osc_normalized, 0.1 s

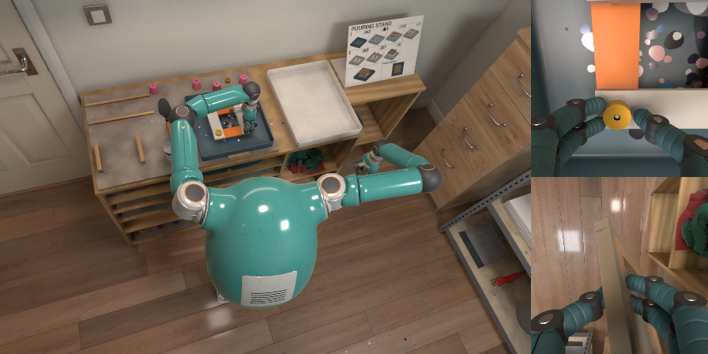R 302 -528 -14, 1 0 -100, 96 27 1, 8, tips 0 -13 144, 12 13 146, -12 11 145. L 531 -10 72, -1 0 -100, 99 13 -1, 28, tips 0 23 145, 12 -22 146, -12 -22 146. Base. Camera -428 199 1476, 44 -17 -88, -12 -98 13

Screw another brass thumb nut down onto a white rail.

[0.000, 0.000, 0.000, 0.000, 0.000, 0.000, 0.99, 0.000, 0.000, 0.000, 0.000, 0.000, 0.000, 0.000, 0.000, 0.000, -0.002, 0.001, 0.000, 0.005, -0.004, 0.338, 0.55, 0.000, 0.000, 0.000, 0.000, 0.000, 0.000, 0.000, 0.000, 0.000, 0.000, 0.000, 0.000]
